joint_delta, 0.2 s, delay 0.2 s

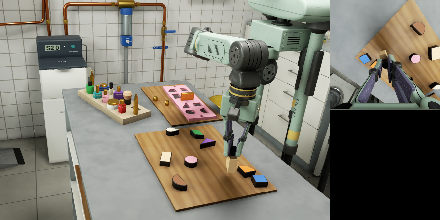R joints -12 112 -88 73 -70 98 41, 597 458 105, 0 0 -100, 72 -69 0, 13. Torso joints 577. Base. Camera 1038 1103 545, -32 -85 -41, -94 33 5

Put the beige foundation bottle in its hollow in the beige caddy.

R598542560538536552416493
